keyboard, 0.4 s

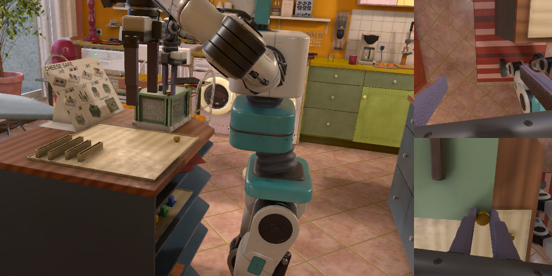R -138 325 1538, -1 100 0, 91 1 -42, 24. L -134 185 847, 0 100 0, 16 0 99, 128. Base. Camera 1356, 2 32 95, 100 -5 0

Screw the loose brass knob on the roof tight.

R> e9 z15
